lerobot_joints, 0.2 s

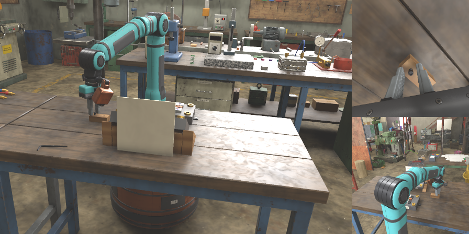R joints 5 -3 110 0 74 -75, 611 -45 40, 0 0 -100, -94 34 0, 24. Base. Camera 1677 691 524, -88 -30 -36, -34 94 5
{"j1.pos": 4.7, "j2.pos": -3.4, "j3.pos": 109.7, "j4.pos": -0.1, "j5.pos": 73.6, "j6.pos": -75.0, "grip.pos": 22, "forward.pos": 0.0, "left.pos": 0.0, "turn_left.pos": 0.0}

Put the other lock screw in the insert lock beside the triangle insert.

{"j1.pos": 4.6, "j2.pos": -3.3, "j3.pos": 109.6, "j4.pos": 0.0, "j5.pos": 73.6, "j6.pos": -74.9, "grip.pos": 0, "forward.pos": -0.1, "left.pos": -0.2, "turn_left.pos": 0.0}
